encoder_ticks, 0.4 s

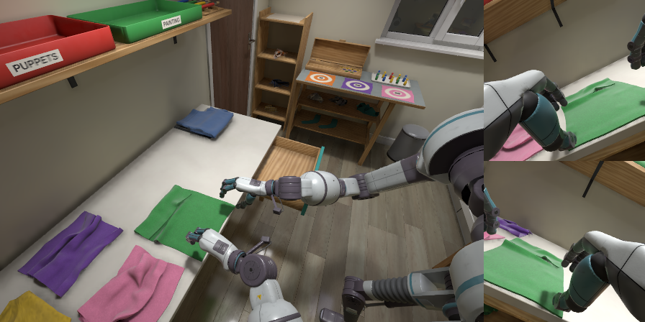R joints 37 26 -36 120 -12 -60 51, 707 -54 892, 51 15 -85, 86 -1 52, 60, tips 21 18 153, 30 98 155, 6 98 154. L joints 42 46 -42 121 -6 -53 67, 708 159 887, 51 -15 -85, -86 0 -51, 60, tips 21 -18 153, 30 -98 155, 6 -98 154. Torso joints 481. Base. Camera 462 468 1649, 27 -68 -68, -91 -40 4
2474,2338,1642,3415,1909,1365,2632,60,21,18,153,30,98,155,6,98,154,2531,2573,1569,3427,1975,1442,2811,60,21,-18,153,30,-98,155,6,-98,154,481,0,0,2048

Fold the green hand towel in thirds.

2352,2308,1660,3389,1606,1555,2762,57,21,20,153,30,97,155,6,97,154,2371,2520,1640,3403,1627,1578,2947,57,22,-19,153,30,-97,155,6,-97,154,481,0,0,2048
